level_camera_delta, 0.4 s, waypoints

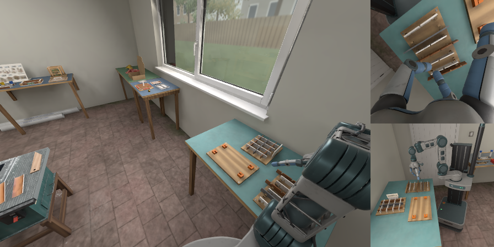R 521 537 322, 0 100 -1, 66 1 75, 11, tips 0 -15 157, 124 0 138, 0 15 157, -124 0 138. Base. Camera 713, 0 57 82, 100 0 0

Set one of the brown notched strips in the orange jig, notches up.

R497603508501531500500t500500500i499500501m500500500r501500501 B500500500
